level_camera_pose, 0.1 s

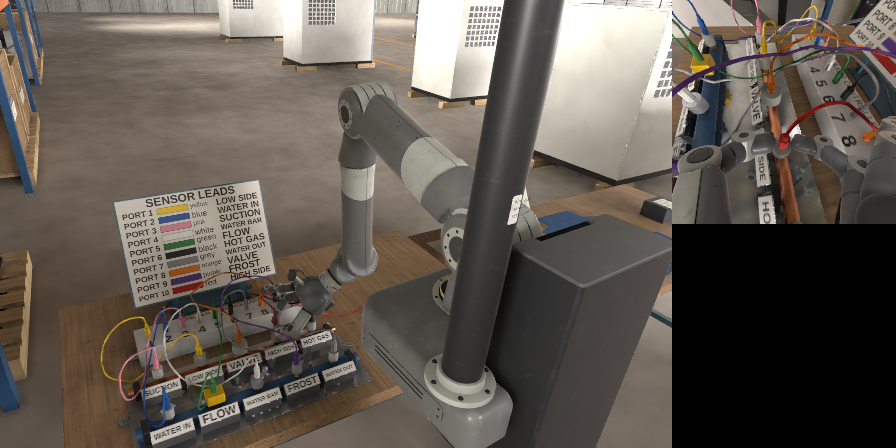R -132 804 991, -74 66 -16, -24 -4 97, 18, tips 0 -22 158, 30 123 158, 0 20 161, -30 127 154. Base. Camera 898, 1 45 89, 100 -3 0
R467701498426566484476496597018t500500500i500500500m500500500r500500500 B500500500

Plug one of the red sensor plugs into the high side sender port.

R467701497428568485475496597018t500499500i500501499r500497502
